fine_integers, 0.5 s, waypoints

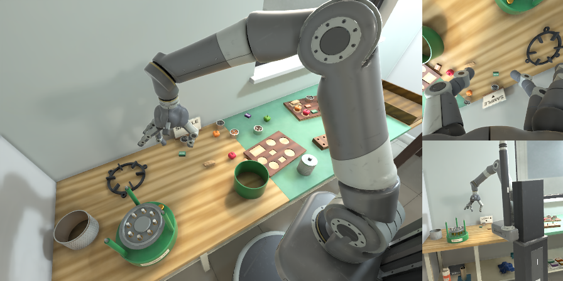R 629 83 246, 4 3 -100, 79 61 5, 79, tips 0 -52 176, 30 124 157, 0 50 178, -30 124 157. Camera 184 353 767, 48 -50 -72, -74 -67 -4
62921,8329,24649,13740,28005,646,7884,0,-5216,17584,3034,12440,15688,0,4997,17796,-3034,12440,15688

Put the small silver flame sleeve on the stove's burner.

56162,-9718,24597,12249,28802,348,7914,0,-5241,17529,3034,12378,15752,0,4960,17792,-3034,12378,15752
